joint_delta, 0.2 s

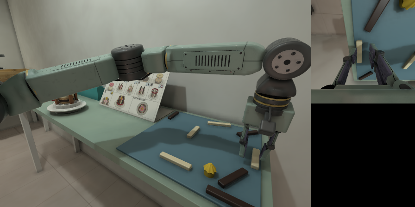R joints 38 105 96 63 85 92 92, 487 -612 54, 19 -3 -98, 23 97 1, 34. Torso joints 618. Base. Camera 82 -474 295, 89 33 -32, 35 -94 2

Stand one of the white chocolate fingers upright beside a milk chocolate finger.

R517496505474510491521500 B500500500
